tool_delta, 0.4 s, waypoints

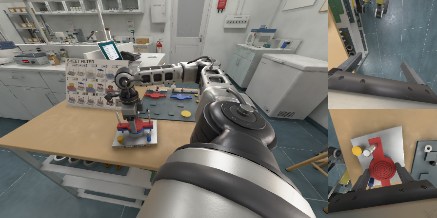R -128 341 357, 1 100 0, -8 0 100, 71. L -429 41 -113, 0 100 0, -47 0 -88, 110. Base. Head -62 36. Camera 1212, 0 59 81, 100 0 0

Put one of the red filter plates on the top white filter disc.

R500500500500500499515 L500500500 B500500500
